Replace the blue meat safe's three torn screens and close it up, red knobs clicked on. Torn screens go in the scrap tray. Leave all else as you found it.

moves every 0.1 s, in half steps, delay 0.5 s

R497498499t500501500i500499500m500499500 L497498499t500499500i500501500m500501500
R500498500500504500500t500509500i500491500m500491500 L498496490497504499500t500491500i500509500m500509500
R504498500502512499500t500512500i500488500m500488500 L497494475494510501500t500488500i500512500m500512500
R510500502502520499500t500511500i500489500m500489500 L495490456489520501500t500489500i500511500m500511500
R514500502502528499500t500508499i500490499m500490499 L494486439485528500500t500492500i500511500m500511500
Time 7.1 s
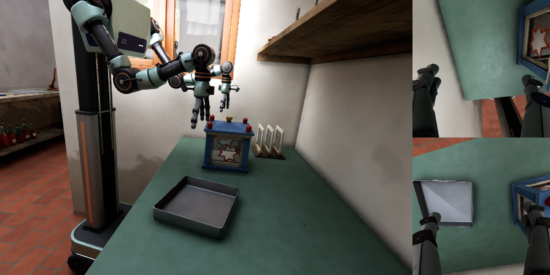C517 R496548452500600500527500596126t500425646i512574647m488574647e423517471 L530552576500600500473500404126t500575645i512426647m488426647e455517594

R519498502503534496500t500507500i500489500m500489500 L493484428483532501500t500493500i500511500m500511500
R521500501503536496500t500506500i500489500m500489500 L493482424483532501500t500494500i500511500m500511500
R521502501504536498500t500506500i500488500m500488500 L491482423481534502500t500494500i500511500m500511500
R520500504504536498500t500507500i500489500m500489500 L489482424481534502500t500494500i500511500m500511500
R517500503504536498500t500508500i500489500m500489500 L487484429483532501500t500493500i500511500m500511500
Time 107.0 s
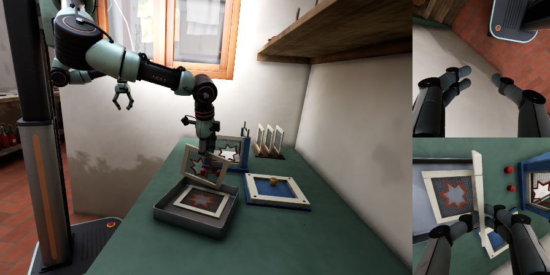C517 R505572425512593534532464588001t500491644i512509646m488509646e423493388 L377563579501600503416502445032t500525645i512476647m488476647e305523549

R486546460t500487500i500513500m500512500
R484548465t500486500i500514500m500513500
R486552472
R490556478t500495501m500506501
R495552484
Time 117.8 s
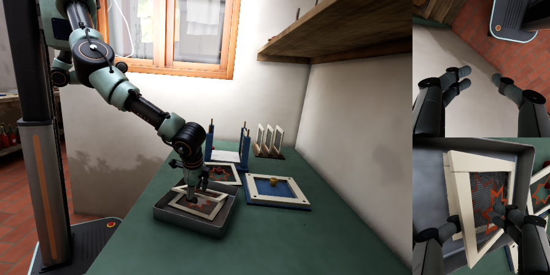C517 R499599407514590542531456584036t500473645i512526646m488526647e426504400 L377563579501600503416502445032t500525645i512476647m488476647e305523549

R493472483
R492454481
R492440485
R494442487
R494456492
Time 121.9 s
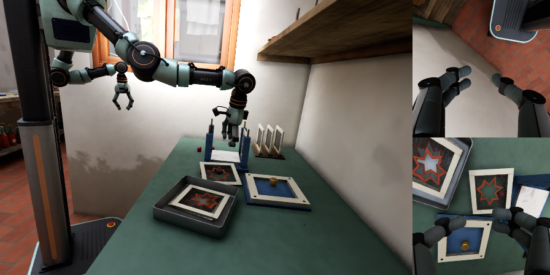C517 R525566447491597522486477596036t500471629i512523630m488523631e451500429 L377563579501600503416503445032t500525645i512476647m488476647e305523549

R497538501e501540503 L498540499e500540500
R497548501e503540505 L497550501e501542498
R497548501e503540505 L497550501e501542496
R497540501e501540503 L498542499e501542498
R498534499e502540501 L498536499e502542501
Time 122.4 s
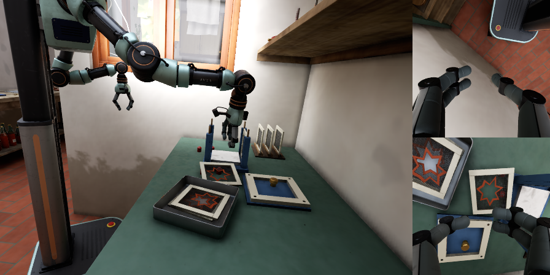C517 R525567447491597522486477596031t500476630i512523630m488523631e451501429 L377564579501600503416503445032t500525645i512476647m488476647e305524549

R496540499e502540501 L498540499e502542501
R498536499e501538503 L497538501e502540501
R497536501e501538503 L497538501e502540501
R497536501e502540501 L497538501e502542501
R497536501e502540501 L498538499e502542501
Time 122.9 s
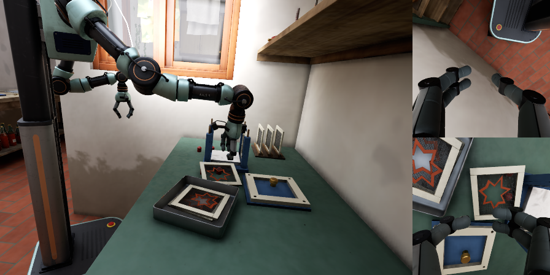C517 R525579447491597522486477596030t500476629i512523630m488523631e451512430 L377577579501600503416502445032t500525645i512476647m488476647e304534548

R498532499e500540500 L498534499e501542503
R498522499e499538496 L498524499e503540505
Re501522498 L497510501e503524505
hold
R498498499
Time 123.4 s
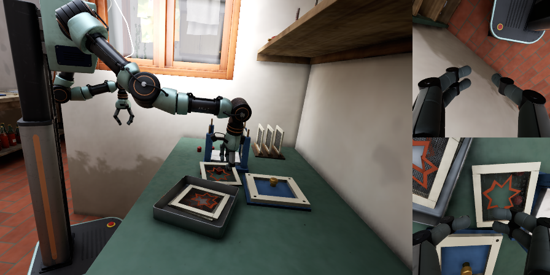C517 R525590447491597522486477596030t500476629i512523630m488523631e451523430 L377588579501600503416502445032t500525645i512476647m488476647e304545549

hold
hold
hold
R497506501e501508503 L498510499e503510499
R497522501e501524503 L498524499e503526499
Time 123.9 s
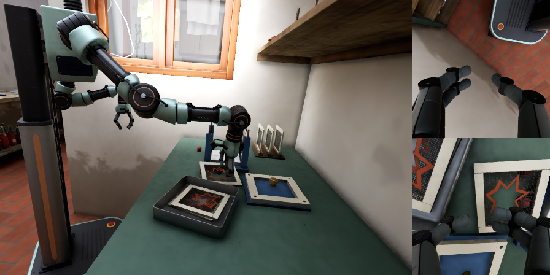C517 R525596447491597522486477596030t500476629i512523630m488523631e451530429 L377593579501600503416502445032t500525645i512476647m488476647e304553549

R497536501e501538503 L498538499e502538501
R497540501e501542503 L497542501e502542501
R498534499e500538500 L497534501e502538501
R498520499e500524500 L498520499e502526501
hold
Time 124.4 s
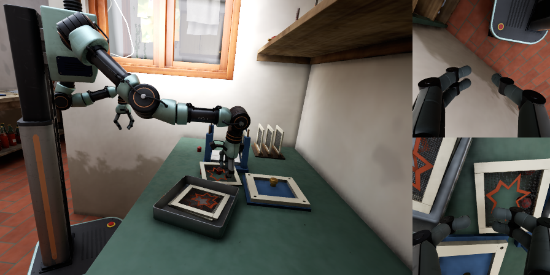C517 R525597447491597522486477596030t500476629i512523630m488523631e451531429 L377595579501600503416502445032t500525645i512476647m488476647e304554549

hold
Rt500499500
hold
Rt500498501 L497500501
Rt500499501m500499500
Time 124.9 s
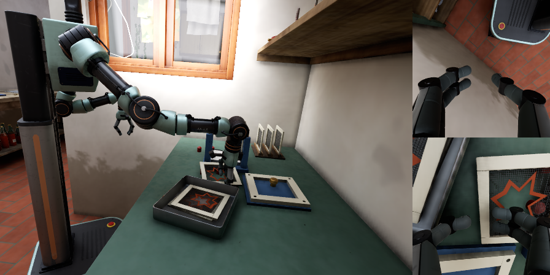C517 R525606447492597521486477596029t500477629i512523630m488523631e451540429 L377603579501600503416502445032t500525645i512476647m488476647e305563549

R505500504t500501500i500499500m500498499
R520500510t500504498i500496499m500496498
R526502517t500508497i500494498m500494498
R526506519500502500500t500500501i500499500m500500501
R517510514i500502501m500502501
R504514508499500497500
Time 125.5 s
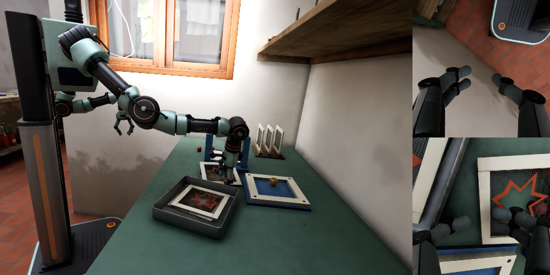C517 R525606447491597521486478596030t500476630i512523630m488523631e451540429 L377603579501600503416502445032t500525645i512476647m488476647e304563549

R497516503t500498500
R494518505
R496512505
hold
hold
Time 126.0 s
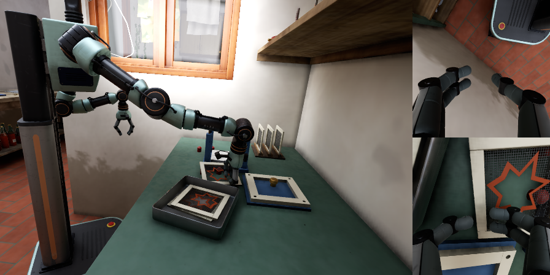C517 R531608450491597522487477596024t500479629i512520630m488520630e458532437 L377603579501600503416502445032t500525645i512476647m488476647e304563549

Rt500502500i500499500m500499500
Rt500506500i500495500m500495500
hold
R498498499i500495500m500495500
Rt500502500i500495500m500495500
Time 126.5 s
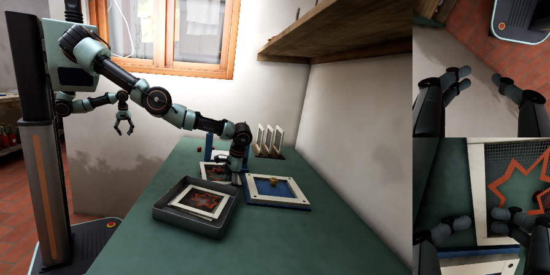C517 R530612451492597521486478596028t500477629i512522631m488522631e459532439 L377603579501600503416502445032t500525645i512476647m488476647e304563549

Rt500502500i500495500m500495500
Rt500502500i500495500m500495500
Rt500503500i500495500m500495500
Rt500499500i500495500m500500499
Rt500502498i500498499m500498499
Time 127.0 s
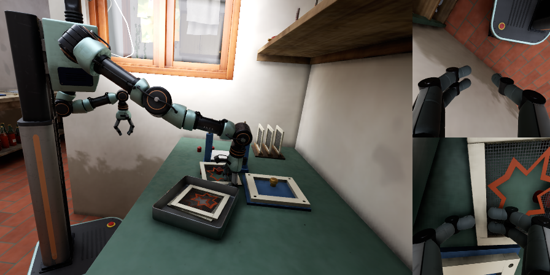C517 R531612451492597521486478597017t500483629i512517631m488517631e459532439 L377603579501600503416502445032t500525645i512476647m488476647e304563549

Rt500506496i500497497m500496498
Rt500509494i500495496m500494497
hold
Rt500510495i500493497m500493497
hold
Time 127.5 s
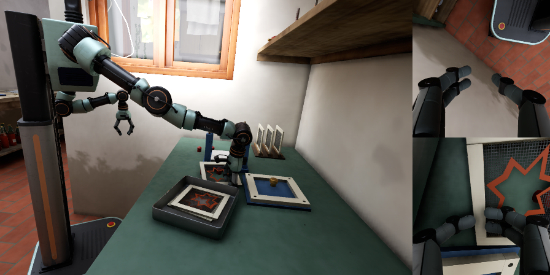C517 R531612451492597521486478596012t500483630i512512631m488512630e459532439 L377603579501600503416502445032t500525645i512476647m488476647e304563549

hold
hold
hold
hold
hold
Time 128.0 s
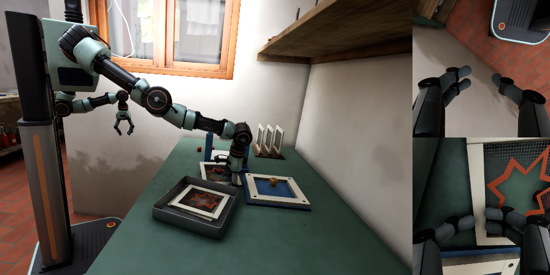C517 R531612451492597521486478597012t500483630i512512631m488512630e459532439 L377603579501600503416502445032t500525645i512476647m488476647e304563549

R498498499
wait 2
R498492499
R498486499
R498482499
R496480501
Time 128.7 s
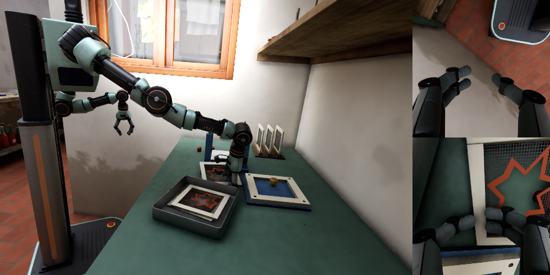C517 R531612451492597521486478596012t500484630i512512631m488513631e459531439 L377603579501600503416502445032t500525645i512476647m488476647e304563549

R497476501i500492495m500491496
R497472501
R498466499
R496460499
R496460499
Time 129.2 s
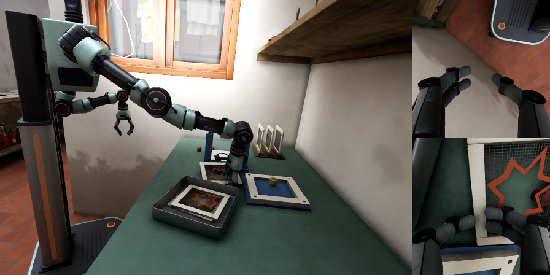C517 R531610451492597521486478597012t500484630i512513632m488513631e458532438 L377603579501600503416502445032t500525645i512476647m488476647e304563549

R497466501
R499478502
R497490501
hold
hold
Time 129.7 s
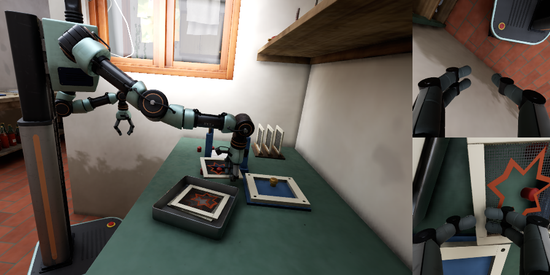C517 R531603451492597521486478597012t500484630i512513632m488513632e456535435 L377603579501600503416502445032t500525645i512476647m488476647e304563549

R498496499 L498498499
R498486499e503486503 L498488499e503490499
R498470499e501470503 L498472499e502474501
R498456499t500508495m500491494e502458501 L497460501e502462501
R496454501e502458501 L497456501e501460503
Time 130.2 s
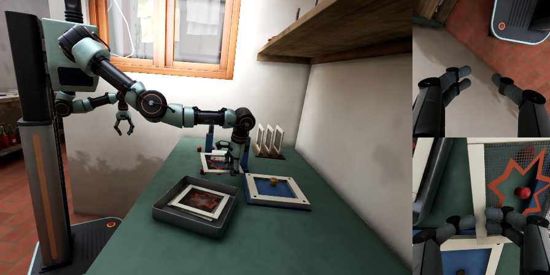C517 R531598451492597521486478597012t500484630i512513632m488513632e456535434 L377603579501600503416502445032t500525645i512476647m488476647e304563549

R496456501e501456503 L497458501e502458501
R496472501e503466503 L497472501e501468498
R497488501
L498498499
hold
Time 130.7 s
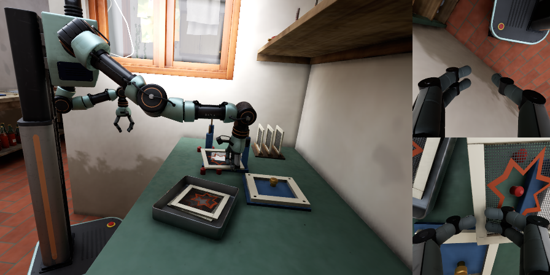C517 R531592451492597521486478597012t500484630i512513632m488513632e456530434 L377597579501600503416502445032t500525645i512476647m488476647e305558549

hold
hold
R488498477498506499500
R479500453496512499500
R464502428496516499500
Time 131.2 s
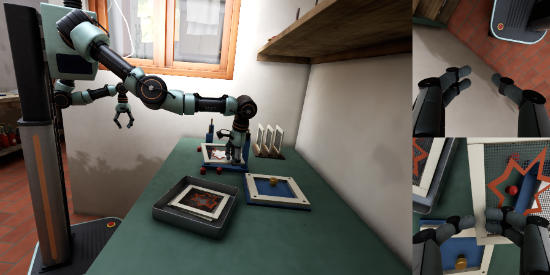C517 R531587451492597521486478597012t500484630i512513632m488513631e456524434 L377592579501600503416502445032t500525645i512476647m488476647e304551549

R453502411496522501500
R447502401497526501500
R448504400500526500500
R446504399501526498500
R445502403501526496500
R444502407501526498500
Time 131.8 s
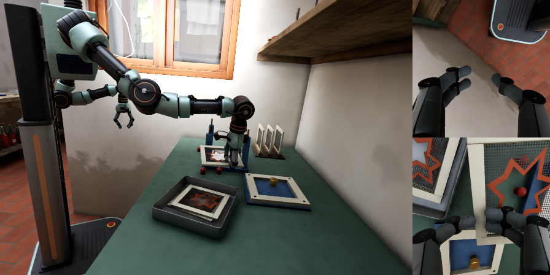C517 R527588442494598519494480598012t500484630i512513631m488513631e450527425 L377592579501600503416502445032t500525645i512476647m488476647e304551549

R445500415498524499500
R457498436497520501500
R472498457497516501500
R486498479497510501500
R494498494
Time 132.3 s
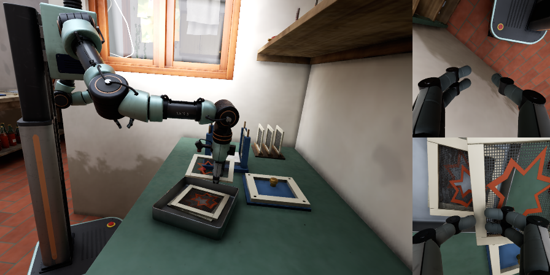C517 R513589414500598519518482597012t500484630i512513631m488513631e434523396 L377592579501600503416502445032t500525645i512476647m488476647e305552549

hold
hold
R496506499495498503500
R495516496488500505500
R495528496484500505500
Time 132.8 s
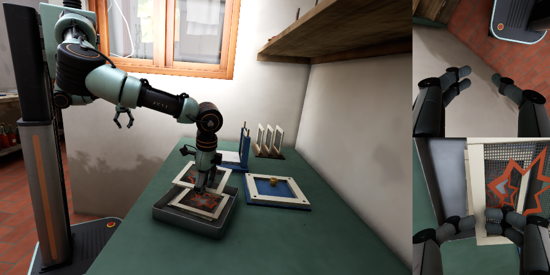C517 R504590399503599516534484593012t500484630i512512631m488513631e427508382 L377592579501600503416502445032t500525645i512476647m488476647e305552549

R495534496483500507500t500508496i500492494
R496540499488502505500
R497540501
R497536501
R496532499
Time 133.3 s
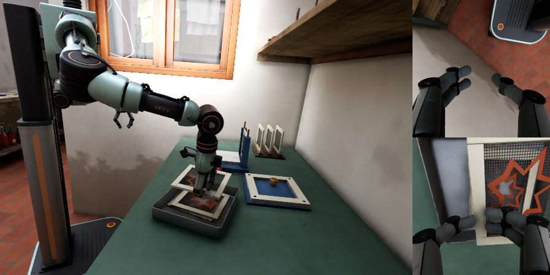C517 R503593398500599510534490593012t500484630i512512631m488513631e427511383 L377592579501600503416502445032t500525645i512476647m488476647e305552549

R498524499
R497518501t500507496i500494497m500494496
Rt500502499i500498499m500498499
R497500501t500499500i500501500m500501500
Rt500497500i500502500m500502500
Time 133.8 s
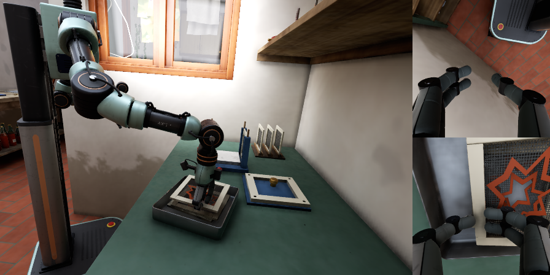C517 R503604397498600503535498594012t500483631i512512630m488512630e428523392 L377592579501600503416502445032t500525645i512476647m488476647e305552549

Rt500496500i500504500m500504500
Rt500493500i500508500m500508500
Rt500495499i500508500m500508500
Rt500497499
hold
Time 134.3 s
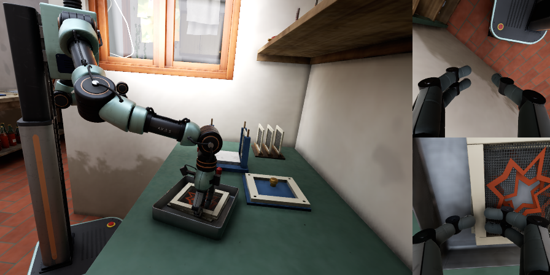C517 R503608398498600503535498594012t500483631i512512631m488512630e428526394 L377592579501600503416502445032t500525645i512476647m488476647e305552549

hold
Rt500501500i500501500
Rt500501500
hold
hold
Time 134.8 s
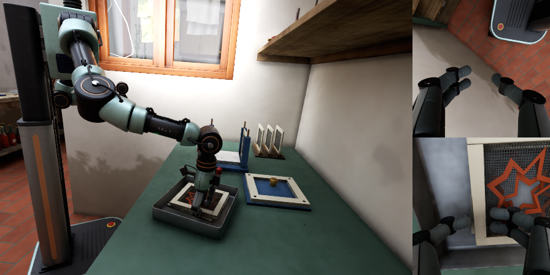C517 R503608398498600503535497594028t500476630i512521631m488521630e428526394 L377592579501600503416502445032t500525645i512476647m488476647e305552549

R497494501
R497476501
R498458499
R498444499
R497440501
R497444501
R497454501
R497474501
R497490501
